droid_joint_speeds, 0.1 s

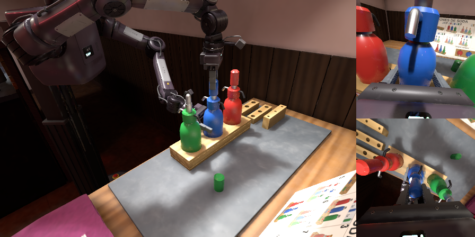R joints 113 4 -125 56 -75 38 -29, 617 -90 281, 0 0 -100, -21 -98 0, 32. L joints 62 14 -118 73 37 -30 -103, 622 -93 103, 84 -51 -21, -52 -86 0, 78. Torso joints 786. Base. Camera 582 -803 585, -13 84 -53, 99 10 -8

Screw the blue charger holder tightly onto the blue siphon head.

[0.03, 0.01, -0.05, 0.05, 0.07, 0.04, 2.07, 0.80, 0.00, 0.00, 0.00, 0.00, 0.00, 0.00, 0.00, 0.44, 0.001, 0.000, 0.000, 0.00]
